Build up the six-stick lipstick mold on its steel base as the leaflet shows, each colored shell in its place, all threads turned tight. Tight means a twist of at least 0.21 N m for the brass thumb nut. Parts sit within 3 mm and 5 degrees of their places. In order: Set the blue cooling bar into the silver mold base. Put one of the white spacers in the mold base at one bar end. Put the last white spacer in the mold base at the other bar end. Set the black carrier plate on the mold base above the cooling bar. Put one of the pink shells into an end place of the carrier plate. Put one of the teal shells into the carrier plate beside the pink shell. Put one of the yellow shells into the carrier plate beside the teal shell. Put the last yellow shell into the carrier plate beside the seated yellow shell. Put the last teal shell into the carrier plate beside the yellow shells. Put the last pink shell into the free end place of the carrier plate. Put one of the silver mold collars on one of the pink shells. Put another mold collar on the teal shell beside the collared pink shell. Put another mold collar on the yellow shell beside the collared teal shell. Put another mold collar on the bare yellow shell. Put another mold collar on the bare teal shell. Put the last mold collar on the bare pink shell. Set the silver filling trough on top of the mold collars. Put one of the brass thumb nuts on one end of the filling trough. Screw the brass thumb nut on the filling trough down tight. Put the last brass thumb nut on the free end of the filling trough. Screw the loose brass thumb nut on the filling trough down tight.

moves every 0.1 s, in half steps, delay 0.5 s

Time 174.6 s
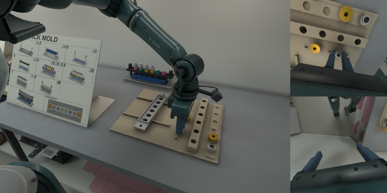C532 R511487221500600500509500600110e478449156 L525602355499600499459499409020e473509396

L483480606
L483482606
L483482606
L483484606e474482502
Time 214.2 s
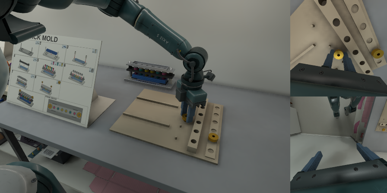C532 R511487221500600500509500600110e478450156 L534603371500600499531500405028e474510396

L496474502500498500500
L488468515500488500500
L476470531500478500500
L466474543500470500500
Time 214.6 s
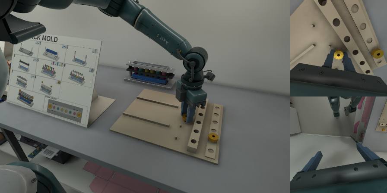C532 R511487221500600500509500600110e478450156 L534603371500600499531500405028e474510396

L458478549500464500500
L457482552500462500500
L457484552500462500500
L457486552500462500500
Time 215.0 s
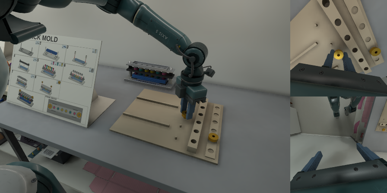C532 R512487221500600500509500600110e478450156 L533599372500600500534500406028e472507397

L456486550500464500500
L457486552500464500500
L459486551500462500500
L458486554500462500500
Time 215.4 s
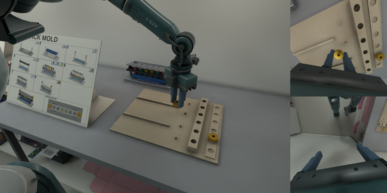C532 R511487221500600500509500600110e478450156 L525594382500600500556500417028e464498399

L460486553500462500500
L460486553501462502500
L463486554501464502500
L462486556500462500500
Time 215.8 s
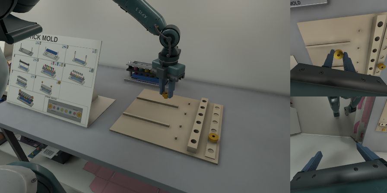C532 R511487221500600500509500600110e478450156 L516592393500600499576500435028e458489399

L464486555500462500500
L465486557500462500500
L466488556500464500500
L467486558500464500500
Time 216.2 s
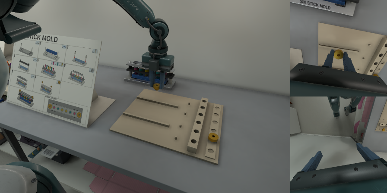C532 R511487221500600500509500600110e478450156 L507588405500600500592500461028e452481398

L467486558500462500500
L467486558500462500500
L467488558500462500500
L470486559500464500500
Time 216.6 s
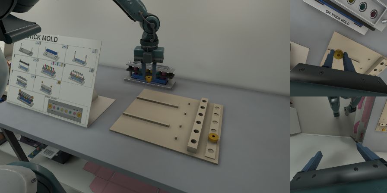C532 R511487221500600500509500600110e478450156 L500586417500600499599500487028e450478397

L471486561500464500500e495512503
L471486561501462502500
L472488558501462502500
L472490558500464500500
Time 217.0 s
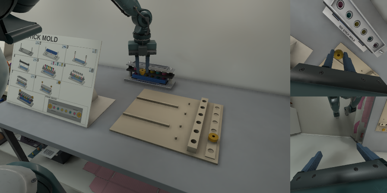C532 R511487221500600500509500600110e478450156 L493583429500600499599500515028e448477397

L472490558502464499500
L475492552502468499500
L479492545500472500500
L483496536500478500500
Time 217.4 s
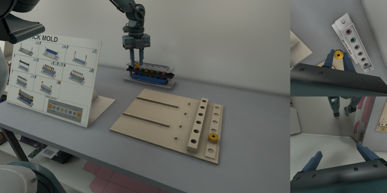C532 R511487221500600500509500600110e478449156 L488581440500600499593500537028e448479397

L486500530501482502500
L489504522500486500500
L491506514500492500500
L497504506500496500500
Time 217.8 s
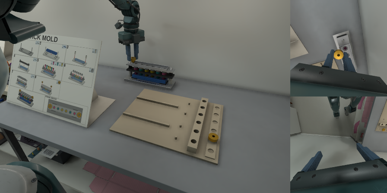C532 R511487221500600500509500600110e478449156 L483579452500600500580500560028e450482398

hold
hold
hold
hold
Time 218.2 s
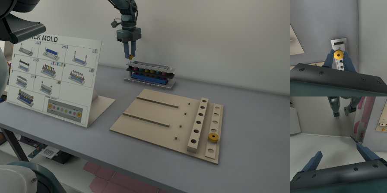C532 R511487221500600500509500600110e478449156 L480579459500600499571500571028e453487399

L500502500
L500506500
L500510500
L500512500
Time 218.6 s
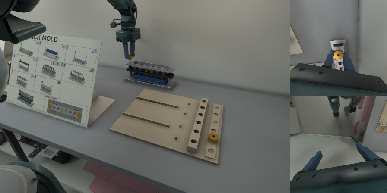C532 R511487221500600500509500600110e478449156 L480579459500600499570501571028e454488399

L500512500
L500510500
L500508500
L500504500
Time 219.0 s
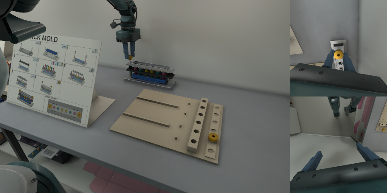C532 R511487221500600500509500600110e478449156 L479580459500600499570501571028e454488399

L500502500
hold
hold
L500502500500496500500
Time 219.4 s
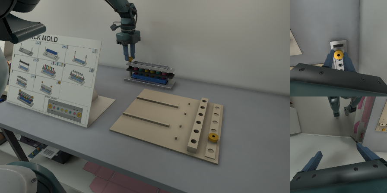C532 R511487221500600500509500600110e478449156 L479582460500600499570500571028e455490399

L500502500500490500500
L500502500500478500500
L500502500500464500500
L500500500500500500500
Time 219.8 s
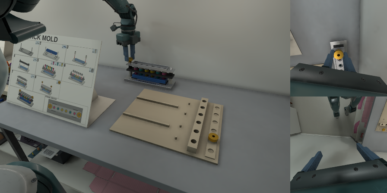C532 R511487221500600500509500600110e478449156 L479583459500600499570501571028e455490399

hold
hold
hold
hold
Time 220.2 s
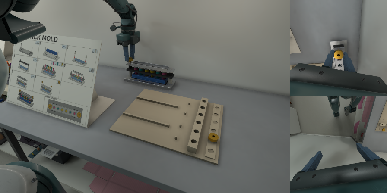C532 R511487221500600500509500600110e478449156 L479583459500600499565501576028e455490399

hold
L500500500500504500500
L500500500500510500500
L500500500500522500500
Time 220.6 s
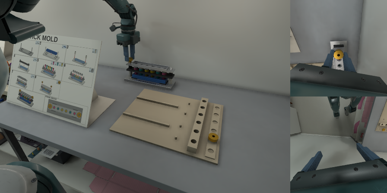C532 R511487221500600500509500600110e478449156 L479583459500600499565501576028e455490399

L500500500500534500500
L500500500500546500500
L500500500500554500500
L498500501500556500500
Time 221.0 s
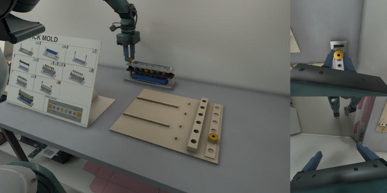C532 R511487221500600500509500600110e478449156 L479583459500600499565501576028e455490399

L498500501500558500500
L498500501500558500500
L500500500500554500500
L500500500500536500500
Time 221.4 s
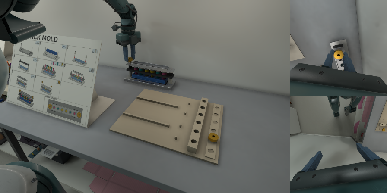C532 R511487221500600500509500600110e478449156 L479583459500600499581500559028e455490399

hold
hold
hold
L498500501500496500510
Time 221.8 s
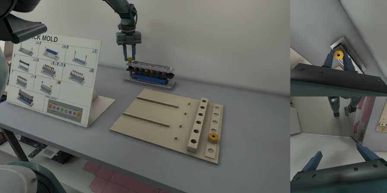C532 R512487221500600500509500600110e478449156 L479583459500600499598500522028e455490399

L498500501500490500509
L500500500500478500500
L502500499500462500500
L502500499500432500500
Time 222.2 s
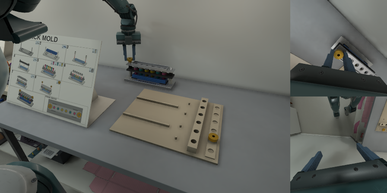C532 R512487221500600500509500600110e478449156 L479583459500600499600500506028e455490399

L502500499500402500500
L500500500500390500500
L500500500500386500500
L500500500500384500500e498502501
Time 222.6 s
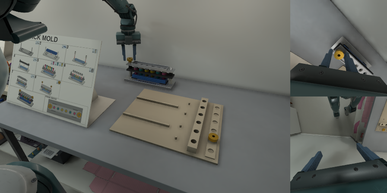C532 R511487221500600500509500600110e478449156 L479583460500600499599500514037e455490399

L502500499500384500500
L502500499500386500500
L498500501500386500500
L500500500500384500500
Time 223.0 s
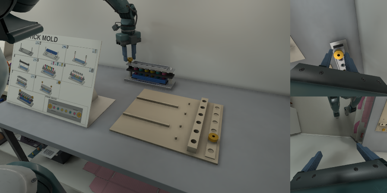C532 R511487221500600500509500600110e478449156 L479583459500600499573501568037e456489399

L500500500500388500500
L502500499500406500500
L500500500500432500500
L500500500500462500500
